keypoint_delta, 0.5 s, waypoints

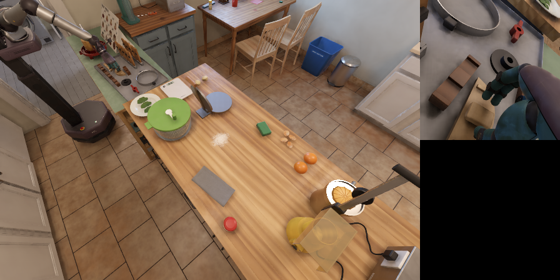R -815 938 1311, 5 100 5, 70 0 -71, 37, tips 15 21 125, 24 73 125, 6 73 125, -10 40 66, -21 39 60. Base. Camera 1852, -2 85 53, 100 2 0

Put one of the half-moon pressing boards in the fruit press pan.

R500517501498500503504500497t500500500i500500500m500500500r500500500l501500500 B500500500
